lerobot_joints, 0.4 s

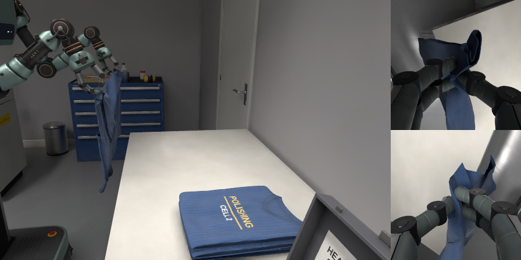R joints 17 13 115 13 -107 165, 545 -285 372, 42 0 -91, -85 -36 -39, 0, tips 0 -8 146, 12 6 148, -12 11 145. L joints 17 12 116 13 -107 165, 544 283 372, 42 0 -91, 85 -36 39, 0, tips 0 9 145, 12 -5 147, -12 -5 146. Torso joints 940. Base. Camera 735 -1388 559, 16 94 -31, 99 -16 2
{"right_j1.pos": 16.9, "right_j2.pos": 13.0, "right_j3.pos": 115.4, "right_j4.pos": 13.5, "right_j5.pos": -106.7, "right_j6.pos": 164.7, "right_grip.pos": 0, "right_thumb_x.pos": 0.0, "right_thumb_y.pos": -8.3, "right_thumb_z.pos": 146.0, "right_index_x.pos": 11.5, "right_index_y.pos": 6.1, "right_index_z.pos": 148.3, "right_middle_x.pos": -11.5, "right_middle_y.pos": 11.4, "right_middle_z.pos": 145.3, "left_j1.pos": 16.6, "left_j2.pos": 12.4, "left_j3.pos": 115.8, "left_j4.pos": 12.8, "left_j5.pos": -106.9, "left_j6.pos": 164.7, "left_grip.pos": 0, "left_thumb_x.pos": 0.0, "left_thumb_y.pos": 8.6, "left_thumb_z.pos": 145.4, "left_index_x.pos": 11.5, "left_index_y.pos": -5.2, "left_index_z.pos": 146.9, "left_middle_x.pos": -11.5, "left_middle_y.pos": -4.8, "left_middle_z.pos": 146.3, "t1.pos": 939.5, "forward.pos": 0.0, "left.pos": 0.0, "turn_left.pos": 0.0}

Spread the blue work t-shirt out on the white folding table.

{"right_j1.pos": 12.6, "right_j2.pos": 10.4, "right_j3.pos": 108.7, "right_j4.pos": 10.4, "right_j5.pos": -102.1, "right_j6.pos": 163.1, "right_grip.pos": 0, "right_thumb_x.pos": 0.0, "right_thumb_y.pos": 20.6, "right_thumb_z.pos": 127.7, "right_index_x.pos": 11.5, "right_index_y.pos": -21.1, "right_index_z.pos": 133.5, "right_middle_x.pos": -11.5, "right_middle_y.pos": -7.1, "right_middle_z.pos": 136.9, "left_j1.pos": 12.3, "left_j2.pos": 10.8, "left_j3.pos": 108.9, "left_j4.pos": 10.8, "left_j5.pos": -102.0, "left_j6.pos": 162.9, "left_grip.pos": 0, "left_thumb_x.pos": 0.0, "left_thumb_y.pos": -19.8, "left_thumb_z.pos": 127.7, "left_index_x.pos": 11.5, "left_index_y.pos": 18.1, "left_index_z.pos": 134.0, "left_middle_x.pos": -11.5, "left_middle_y.pos": 16.6, "left_middle_z.pos": 134.3, "t1.pos": 939.6, "forward.pos": 0.0, "left.pos": 0.0, "turn_left.pos": 0.0}
